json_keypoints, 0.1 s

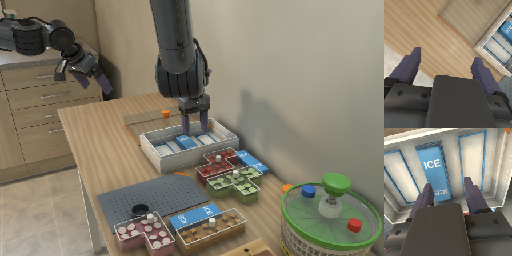R 448 -66 78, 3 -2 -100, 87 -50 4, 57. L 289 220 225, 50 0 -87, 0 -100 0, 94. Base. Camera -393 -587 575, 76 48 -45, 54 -84 0
{"right": {"points": [444.7, -63.0, 197.7, 414.8, -46.6, 76.4, 481.9, -85.1, 79.3]}, "left": {"points": [228.8, 220.7, 328.8, 288.9, 163.5, 225.1, 289.0, 277.5, 224.9]}, "base": [0.0, 0.0, 0.000]}

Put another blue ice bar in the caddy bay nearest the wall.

{"right": {"points": [439.4, -121.0, 207.4, 413.1, -107.7, 84.9, 480.0, -146.1, 90.8]}, "left": {"points": [228.7, 220.5, 328.8, 288.9, 163.3, 225.0, 288.9, 277.3, 224.8]}}
